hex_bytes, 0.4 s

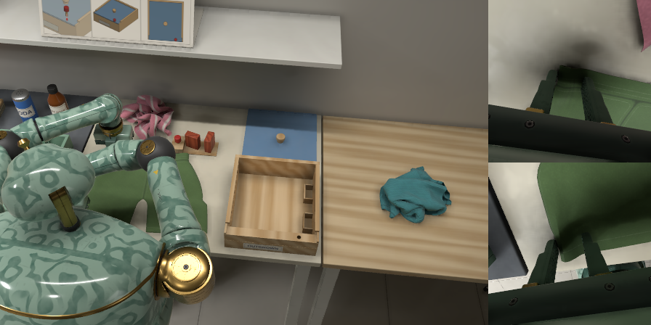R -469 1199 778, 1 100 1, 100 -1 -3, 33. L -384 1198 1033, 0 100 0, 100 0 -3, 34. Base. Camera 1213, 1 77 64, 100 -2 0

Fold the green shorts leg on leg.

8007F87FE7F08057FFC167F580080B80B801802C1F800800800
